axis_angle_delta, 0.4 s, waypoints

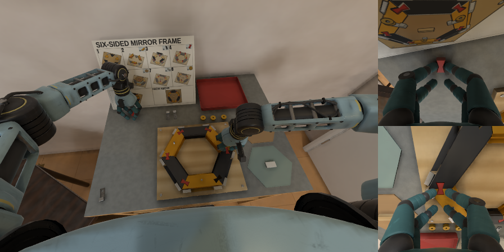R 355 -179 53, 14 1 -99, -2 100 1, 14, tips 19 -15 130, 19 15 131, -19 13 131, -19 -14 131. L 561 229 18, -14 3 -99, -20 -98 0, 12, tips 19 14 131, 19 -14 131, -19 -15 131, -19 14 131. Base. Head -5 58. Camera 123 -6 587, 53 -5 -85, -9 -100 0

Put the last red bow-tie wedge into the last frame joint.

right position: -0.9 -4.1 2.5; rotation: 0.10 0.10 -0.99 23.7; gripper: 1.6; thumb: 0.0 -0.1 0.1; index: 0.0 0.1 0.1; middle: 0.0 0.3 0.0; ring: 0.0 -0.2 0.0
left position: 0.0 0.0 0.0; rotation: -0.09 -0.99 0.09 0.1; gripper: 0.3; thumb: 0.0 -0.4 0.0; index: 0.0 0.3 0.0; middle: 0.0 0.7 0.0; ring: 0.0 -0.9 0.0
base: 0.0 0.0 0.0
